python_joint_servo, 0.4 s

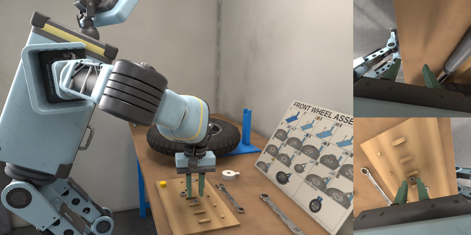R joints 118 70 -120 122 75 -66 -26, 384 -345 44, 0 0 -100, -99 16 0, 24. L joints 88 90 -88 123 100 -61 -76, 317 359 70, -9 -40 -91, 98 -19 -1, 57. Torso joints 418. Base. Camera 158 -994 449, 25 94 -25, 97 -26 -2
right.servo_j([2.062, 1.221, -2.095, 2.130, 1.311, -1.157, -0.448])
right.gripper.move(0.024)
left.servo_j([1.535, 1.570, -1.532, 2.150, 1.754, -1.072, -1.323])
left.gripper.move(0.057)
torso.move(0.418)
base.move(0.000, 0.000, 0.000)

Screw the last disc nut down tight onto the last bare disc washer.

right.servo_j([2.018, 1.200, -2.108, 2.095, 1.286, -1.111, -0.441])
left.servo_j([1.532, 1.568, -1.535, 2.147, 1.752, -1.069, -1.324])
torso.move(0.419)
